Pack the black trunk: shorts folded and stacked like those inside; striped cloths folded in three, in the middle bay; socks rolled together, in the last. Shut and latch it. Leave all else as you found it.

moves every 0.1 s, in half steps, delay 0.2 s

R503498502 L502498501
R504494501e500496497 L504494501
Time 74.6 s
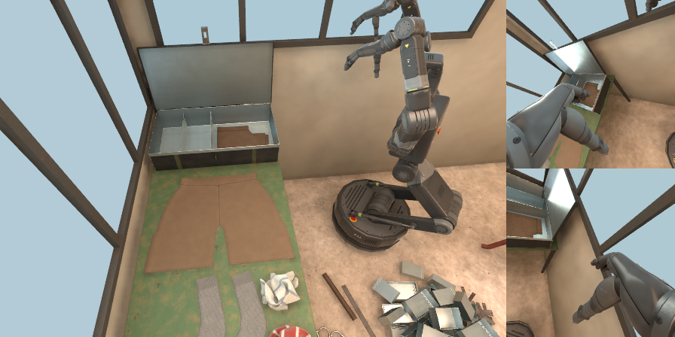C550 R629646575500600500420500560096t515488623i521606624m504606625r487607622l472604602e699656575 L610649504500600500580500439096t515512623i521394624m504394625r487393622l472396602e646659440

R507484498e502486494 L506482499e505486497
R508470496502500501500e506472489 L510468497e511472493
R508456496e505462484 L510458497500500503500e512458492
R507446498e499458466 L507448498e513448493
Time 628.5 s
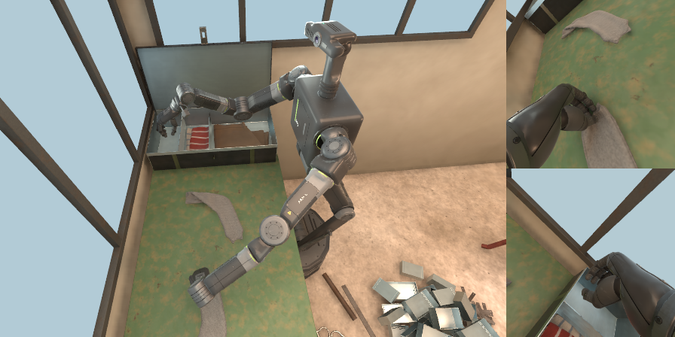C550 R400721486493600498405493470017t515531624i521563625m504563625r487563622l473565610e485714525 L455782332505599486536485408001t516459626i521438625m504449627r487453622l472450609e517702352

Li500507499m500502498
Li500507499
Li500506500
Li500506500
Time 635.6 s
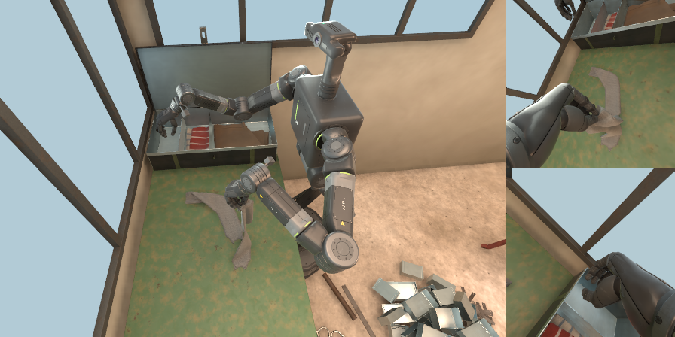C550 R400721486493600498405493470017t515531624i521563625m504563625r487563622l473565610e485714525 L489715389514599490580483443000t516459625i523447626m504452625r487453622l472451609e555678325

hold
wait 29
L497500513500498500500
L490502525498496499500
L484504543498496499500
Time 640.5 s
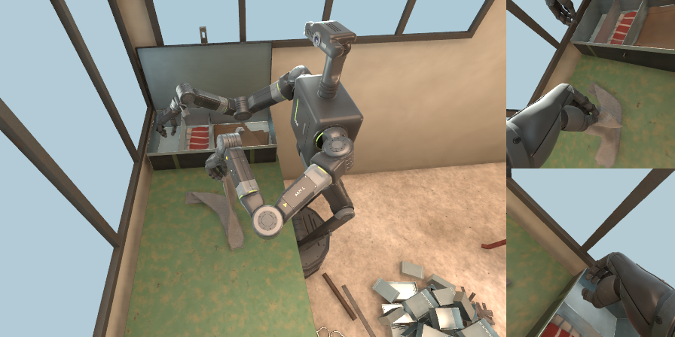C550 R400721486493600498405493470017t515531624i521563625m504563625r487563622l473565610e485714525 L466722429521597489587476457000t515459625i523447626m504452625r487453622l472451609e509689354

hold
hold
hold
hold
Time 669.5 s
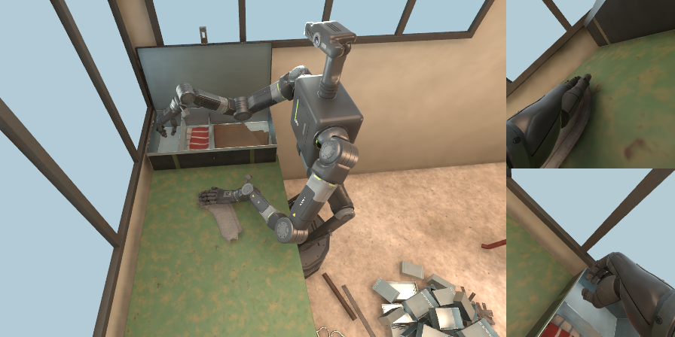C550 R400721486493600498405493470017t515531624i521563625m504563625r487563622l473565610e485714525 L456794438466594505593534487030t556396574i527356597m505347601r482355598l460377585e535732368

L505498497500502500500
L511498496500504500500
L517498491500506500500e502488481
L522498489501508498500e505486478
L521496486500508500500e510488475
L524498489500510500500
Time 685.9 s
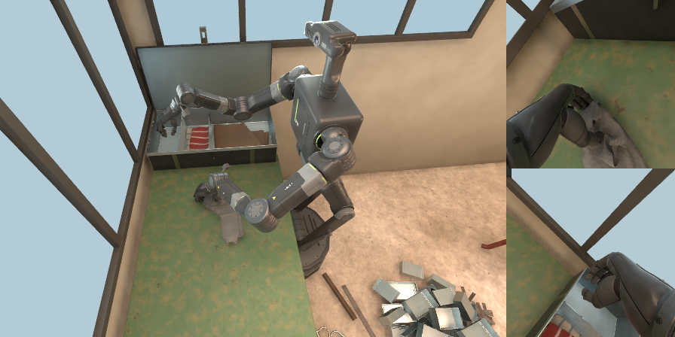C550 R400720486493600498405493470017t515531624i521563625m504563625r487563622l473565610e485714525 L444782436509599497592490463062t515492624i522415625m504416625r488414622l472412609e507706369

hold
Lt501494500i500505500m500505500r500505500l500505500
L507504495m500505500
L509504495498500496500t500494500i500505500m500505500r500505500l500505500
L512504494t500495500i500505500m500505500r500505500l500505500
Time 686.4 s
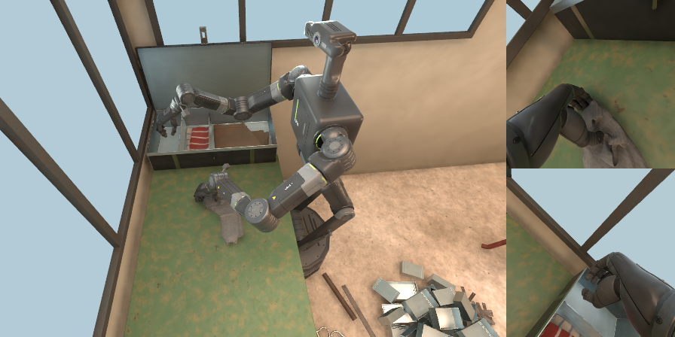C550 R400721486493600498405493470017t515531624i521563625m504563625r487563622l473565610e485714525 L444782437509600496592490463058t515490624i521416625m504418625r488417622l472416609e507706369

L512504494497500495500t500496500i500505500m500505500r500505500l500505500
L511504496t500496500i500505500m500505500r500505500l500505500
L511504496497500495500t500496500i500505500m500505500r500505500l500505500
L511506496t500496500i500505500m500505500r500505500l500505500
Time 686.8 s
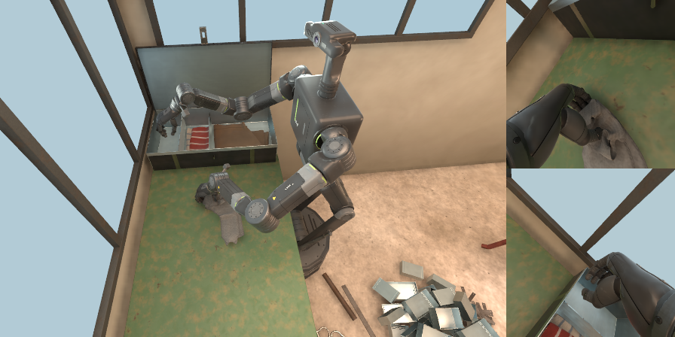C550 R400721486493600498405493470017t515531624i521563625m504563625r487563622l473565610e485714525 L446782436511599496592488463048t515484624i521418625m504424625r488423622l472422609e507706368

L512506494498500493500t500496500i500505500m500505500r500505500l500505500
L512506494498500493500t500496500i500505500m500505500r500505500l500505500
L512506494496500492500m500505500r500505500l500505500
L512506494t500497500i500505500m500505500r500505500l500505500
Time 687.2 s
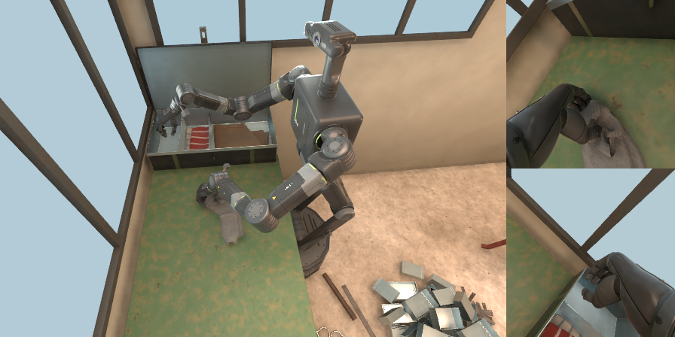C550 R400721486493600498405493470017t515531624i521563625m504563625r487563622l473565610e485714525 L447782436513599495592486463039t515480624i521421625m504430625r488430622l472428609e507705368

L512506494496500492500t500496500m500505500r500505500l500505500
L512506494496500492500i500505500m500505500r500505500l501505500
L512506494495500491500t500496500i500505500m500505500r500505500l501506500e491492508
L512508494495500491500t500496500m500505500r500505500l500505500e491492508
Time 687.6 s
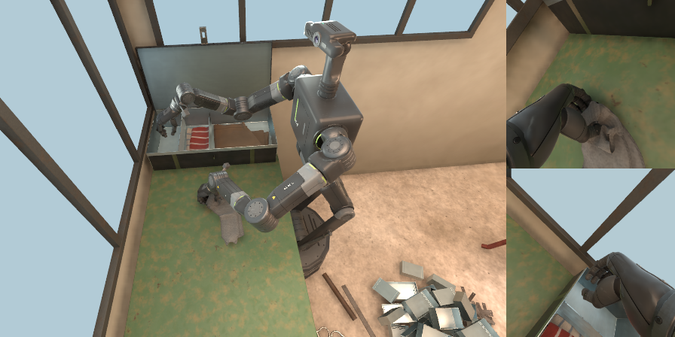C550 R400721486493600498405493470017t515531624i521563625m504563625r487563622l473565610e485714525 L448782435517598494591482463031t515476624i521424625m504436625r488436622l472435609e507705368

L511508493494500488500t500496500i500504500m500506500r500505500l500505500
L512508494494500488500t500495500i500504500m500506499r500505500l500505500
L512508494493500487500t500495500i500504500m500506499r500506500l500505500
L512508494492500484500t499494500i500504501m500506500r500506500l500506500
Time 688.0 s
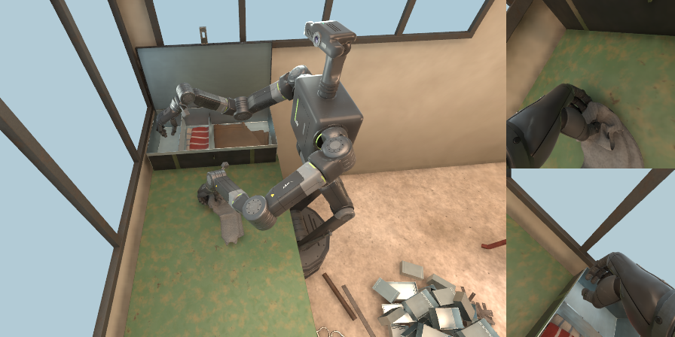C550 R400721486493600498405493470017t515531624i521563625m504563625r487563622l473565610e485714525 L449781435522597492590476463022t516473624i521429625m504442626r488443622l472442609e505703370

L509508495494500485500t499494500i500503501r500506500l500506500
L509508495495500491500t499493499i500503500m500506499r500506499l500505500
Lt500492499i500504500m500507499
Lt499496499i500504500m500507499
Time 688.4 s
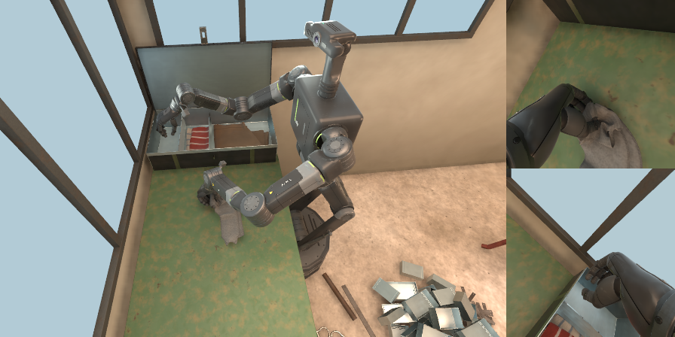C550 R400721486493600498405493470017t515531624i521563625m504563625r487563622l473565610e485714525 L450781434530595489588468464014t516469625i521435625m504446627r488450622l472449610e503702372

Lm500502499r500501500
Li500503501
L505504497i500503501
Li500504500
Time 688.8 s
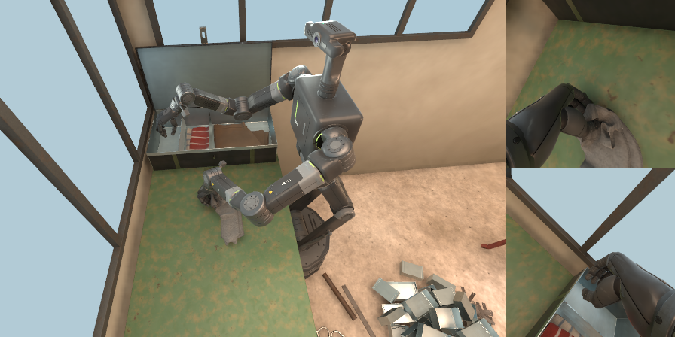C550 R400721486493600498405493470017t515531624i521563625m504563625r487563622l473565610e485714525 L450782434530594488588467464011t515470626i521440625m503448627r488453622l472451609e503702373

Li500506500
Li500506500
Li500506500
Lt500494499i500508499
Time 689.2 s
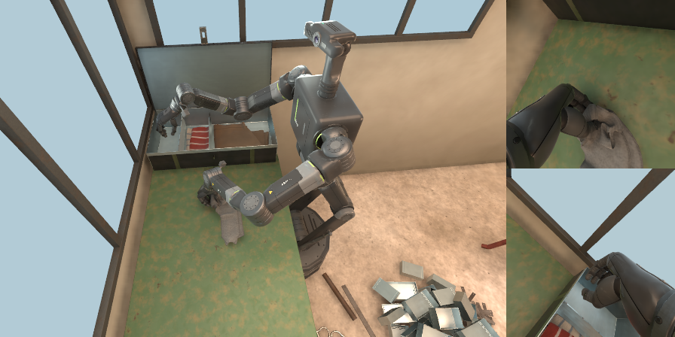C550 R400721486493600498405493470017t515531624i521563625m504563625r487563622l473565610e485714525 L450782434531594487587467465010t515471626i521444626m503448627r488453622l472451609e503702373

Lt500491498i500504498m501503498
Lt501480494i499509496m501507497
Lt503466487i498516493m501510495
Lt505455478i497523489m501513493
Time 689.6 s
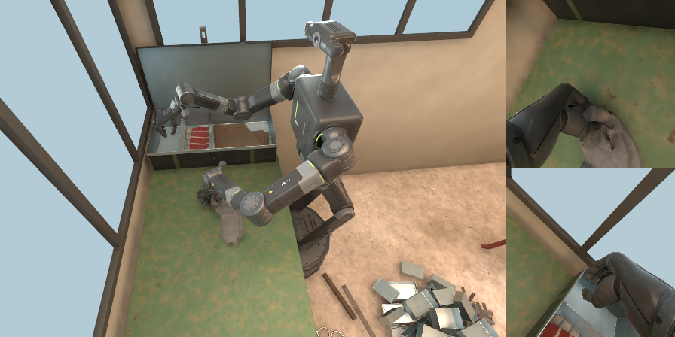C550 R400721486493600498405493470017t515531624i521563625m504563625r487563622l473565610e485714525 L450782434531594487587467465009t515471626i522447626m504448626r488453622l472451609e503702373

Li497522489
hold
Li497523489m501514493
hold
hold
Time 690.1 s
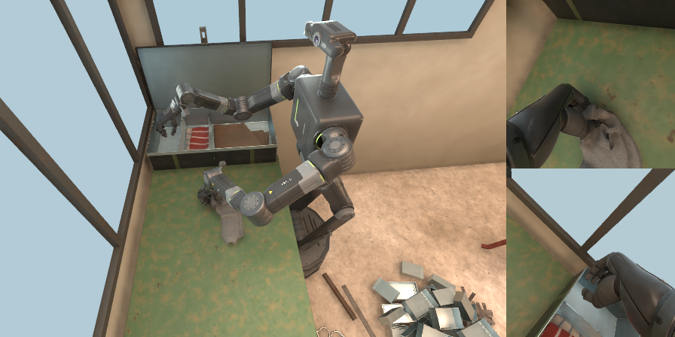C550 R400721486493600498405493470017t515531624i521563625m504563625r487563622l473565610e485714525 L450782434531594487587467465005t515468625i521447626m504448626r488452622l472451609e503702373

hold
L504496498503500505500
L507490498504502511500
L508480496508502519500
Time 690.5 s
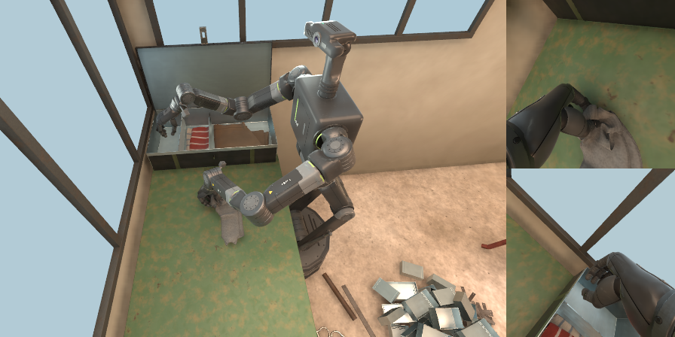C550 R400721486493600498405493470017t515531624i521563625m504563625r487563622l473565610e485714525 L450782434531594487587467465005t516468625i521448626m509449626r488452622l472451609e503702373

L509474495510502523500
L509472495513504526500
L511474496513504526500
L514476496513504526500
